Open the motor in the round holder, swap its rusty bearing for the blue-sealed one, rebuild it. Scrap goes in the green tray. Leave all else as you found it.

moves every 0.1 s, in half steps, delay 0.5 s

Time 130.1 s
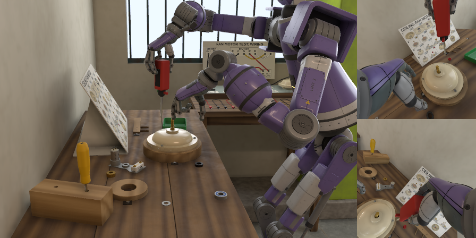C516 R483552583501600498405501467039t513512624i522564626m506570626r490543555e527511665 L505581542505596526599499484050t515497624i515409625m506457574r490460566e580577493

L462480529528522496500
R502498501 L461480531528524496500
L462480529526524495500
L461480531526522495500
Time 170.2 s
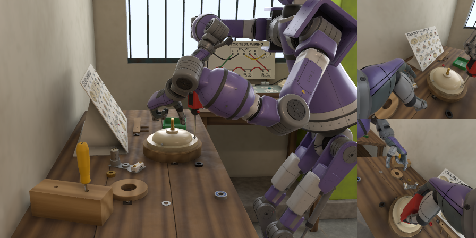C516 R513565565504600492411500455036t518513624i525563625m507566624r490543555e523518655 L493577513521587546591500459047t516496624i515411626m506457574r490460566e571565486

R500518503
hold
hold
hold
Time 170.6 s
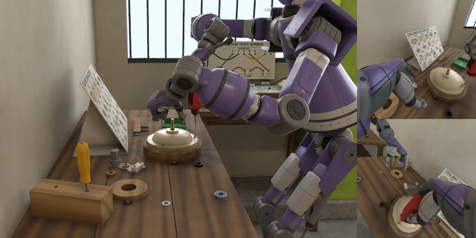C516 R513564565504600492411500455036t518513624i525563625m507566624r490543555e523518655 L493577513521587546591500459047t516496624i515411626m506457574r490460566e571565486

hold
hold
R500512503
R500506503
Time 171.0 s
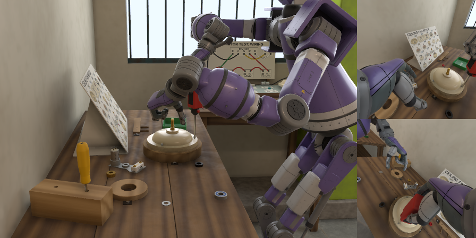C516 R513564565504600492411500455036t518513624i525563625m507566624r490543555e523518655 L493577513521587546591500459047t516496624i515411626m506457574r490460566e571565486

R500502503
R500498503
R500494503
R500492500
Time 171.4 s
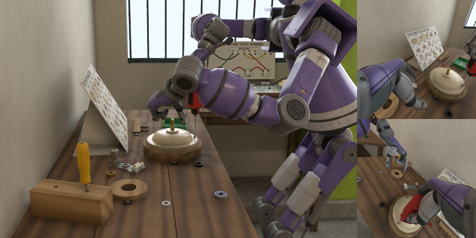C516 R513564565504600493411501455036t517513624i525563626m507566624r490543555e523517655 L493577513521587546591500459047t516496624i515411626m506457574r490460566e571565486

R500488500
R500486500
R500488500
hold
